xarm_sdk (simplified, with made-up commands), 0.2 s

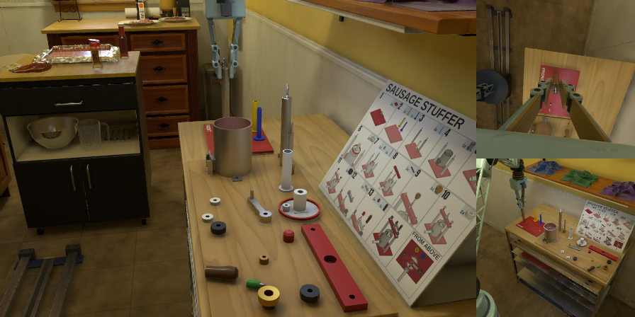R 834 417 1070, 0 0 -100, 100 0 0, 24. Base. Camera 656 -946 1378, 14 90 -41, 99 -16 -1
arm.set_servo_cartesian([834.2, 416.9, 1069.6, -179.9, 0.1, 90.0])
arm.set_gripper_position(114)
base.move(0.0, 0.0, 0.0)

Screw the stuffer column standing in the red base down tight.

arm.set_servo_cartesian([834.2, 416.9, 1069.6, -179.9, 0.1, 69.0])
arm.set_gripper_position(0)
base.move(0.1, -0.1, 0.0)
